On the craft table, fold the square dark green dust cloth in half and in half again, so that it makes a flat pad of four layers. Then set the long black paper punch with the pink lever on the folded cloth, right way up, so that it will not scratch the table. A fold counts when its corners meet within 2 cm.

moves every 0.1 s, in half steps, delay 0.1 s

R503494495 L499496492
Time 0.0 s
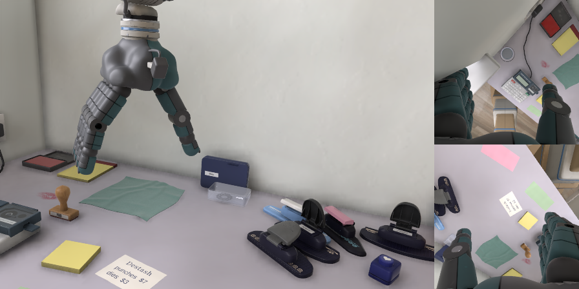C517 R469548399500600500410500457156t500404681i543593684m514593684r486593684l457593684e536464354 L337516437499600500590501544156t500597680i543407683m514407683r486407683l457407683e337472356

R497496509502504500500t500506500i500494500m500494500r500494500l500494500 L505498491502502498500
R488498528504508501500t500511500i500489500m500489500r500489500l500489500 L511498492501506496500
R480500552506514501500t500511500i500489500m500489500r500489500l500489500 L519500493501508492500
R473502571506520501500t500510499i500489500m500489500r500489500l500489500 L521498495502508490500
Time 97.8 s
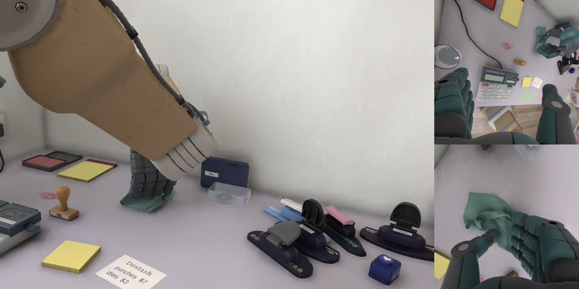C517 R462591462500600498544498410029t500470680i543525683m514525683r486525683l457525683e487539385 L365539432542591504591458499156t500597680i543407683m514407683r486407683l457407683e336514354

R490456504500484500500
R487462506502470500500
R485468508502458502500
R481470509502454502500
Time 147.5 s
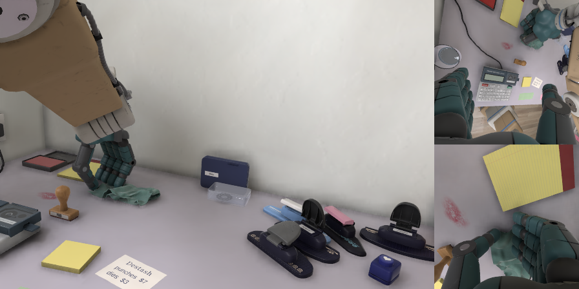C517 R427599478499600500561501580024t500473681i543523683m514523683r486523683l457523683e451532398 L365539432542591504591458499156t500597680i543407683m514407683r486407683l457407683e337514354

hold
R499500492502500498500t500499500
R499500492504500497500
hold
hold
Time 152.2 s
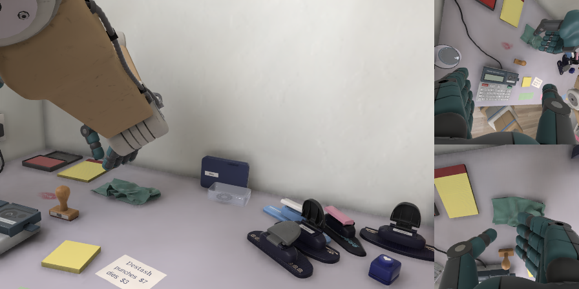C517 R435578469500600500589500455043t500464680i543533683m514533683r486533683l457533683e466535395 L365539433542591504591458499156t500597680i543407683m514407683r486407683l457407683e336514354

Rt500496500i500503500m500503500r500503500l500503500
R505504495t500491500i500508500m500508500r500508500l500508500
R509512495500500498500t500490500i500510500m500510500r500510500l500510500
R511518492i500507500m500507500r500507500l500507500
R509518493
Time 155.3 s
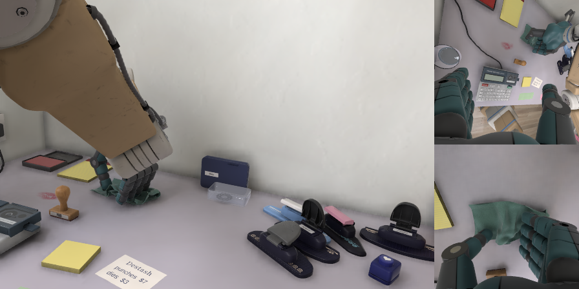C517 R442599467502600499589498454062t500454680i543543683m514543683r486543683l457543683e468543389 L365539432542591504591458499156t500597680i543407683m514407683r486407683l457407683e336514354

R499502496
R499502496
R501504496t500499500
hold
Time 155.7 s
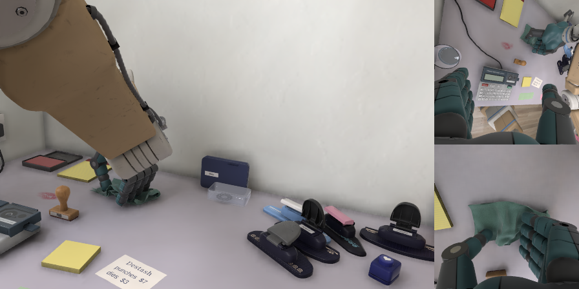C517 R442599467502600499589498454062t500455680i543543683m514543683r486543683l457543683e468543389 L365539432542591504591458499156t500597680i543407683m514407683r486407683l457407683e336514354

hold
Rt500498501
R499502496
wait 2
R499502496500500500500t500497501
hold
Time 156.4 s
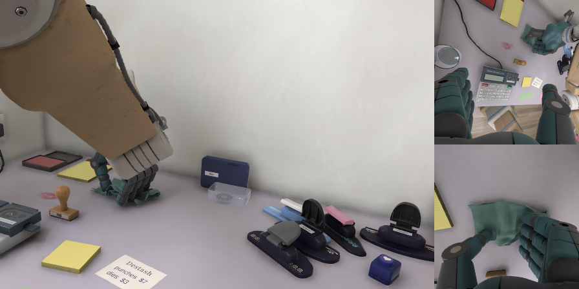C517 R442599467501600500589499454063t500454680i543543683m514543683r486543683l457543683e469543389 L365539432542591504591458499156t500597680i543407683m514407683r486407683l457407683e336514354

R501502496500500500500
hold
hold
Rt500498500
Ri500501500r500501500
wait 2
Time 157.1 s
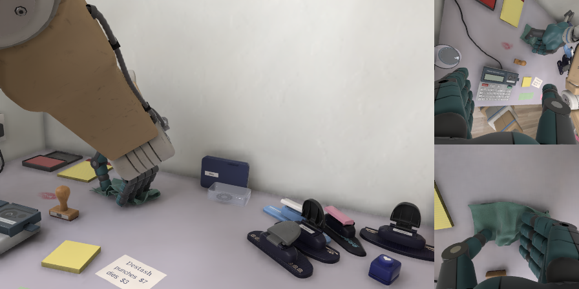C517 R442599467500600500589500454064t500453681i543543683m514543683r486543683l457543683e469543388 L365539432542591504591458499156t500597680i543407683m514407683r486407683l457407683e336514354

Ri500518500m500518500r500518500l500518500
hold
Ri500518500m500518500r500518500l500518500
Ri500513500m500513500r500513500l500513500
Ri500509500m500509500r500509500l500509500
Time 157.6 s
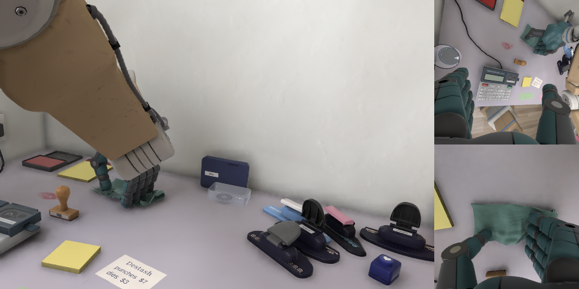C517 R442599467500600500589500454084t500453680i543563684m514563684r486563684l457563684e469543388 L365539432542591504591458499156t500597680i543407683m514407683r486407683l457407683e336514354

Ri500506500m500506500r500506500l500506500
hold
hold
hold
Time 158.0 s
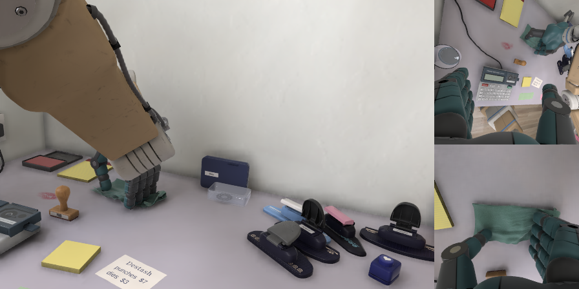C517 R442599467500600500589500454089t500453680i543568684m514568684r486568684l457568684e469543388 L365539432542591504591458499156t500597680i543407683m514407683r486407683l457407683e336514354

R499486494t500505500i500495500m500495500r500495500l500495500
R499472494i500489500m500489500r500489500l500489500
R500458498i500489500m500489500r500489500l500489500
R500452498t500505500i500489500m500489500r500489500l500489500
R498452498t500505500i500488500m500488500r500488500l500488500
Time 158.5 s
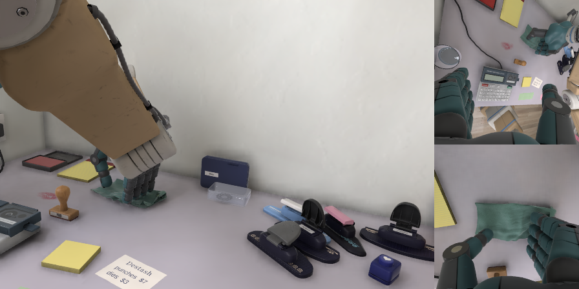C517 R442594467501600500589499454076t500457681i543558684m514558684r486558684l457558684e470541390 L365539433542591504591458499156t500597680i543407683m514407683r486407683l457407683e336514354

R495458497i500488500m500488500r500488500l500488500
R492466499i500488500m500488500r500488500l500488500
R492472499500502500500i500488500m500488500r500488500l500488500
R492476499t500506499i500498500m500498500r500498500l500498500
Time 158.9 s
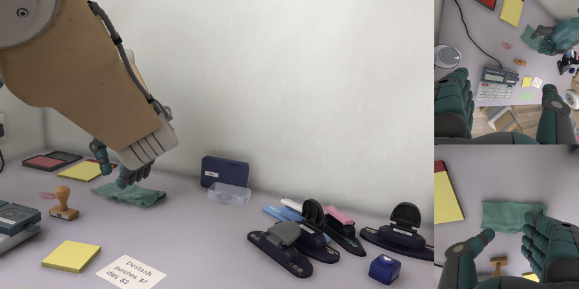C517 R441585467501600500589499454057t500460681i543543684m514543684r486543684l457543684e470539391 L365539432542591504591458499156t500597680i543407683m514407683r486407683l457407683e336514354

R490478498t500516496i500495499m500495499r500495499l500495499
R488478500t500499500i500496500m500496500r500496500l500496500
R488476500500502500500t500505499i500495499m500495499r500495499l500495499
R488476500t500493501i500496500m500496500r500496500l500496500
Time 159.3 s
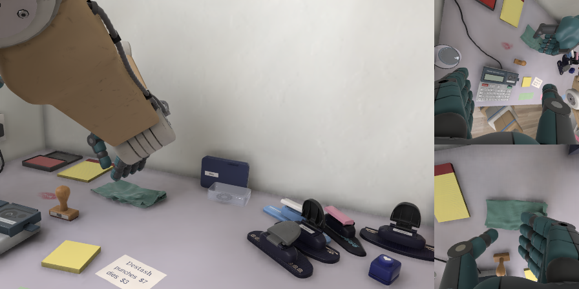C517 R439582468501600500588499453046t500467679i543539683m514539683r486539683l457539683e468537393 L365539432542591504591458499156t500597680i543407683m514407683r486407683l457407683e336514354

R490480500i500498500m500498500r500498500l500498500
R493486497
R497492496
hold
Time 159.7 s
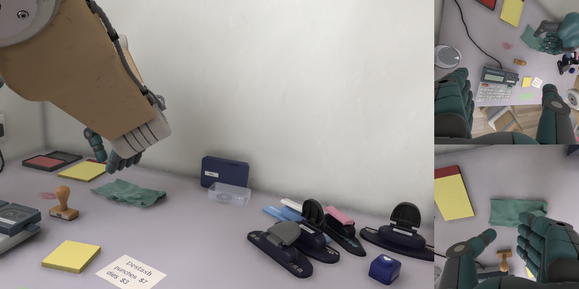C517 R437579468501600499588499453048t500462680i543536683m514536683r486536683l457536683e467536394 L365539432542591504591458499156t500597680i543407683m514407683r486407683l457407683e336514354

hold
R508506497t500493500i500505500m500505500r500505500l500505500
R516518496t500488500i500511500m500511500r500511500l500511500
R519522495t500484500i500515500m500515500r500515500l500515500
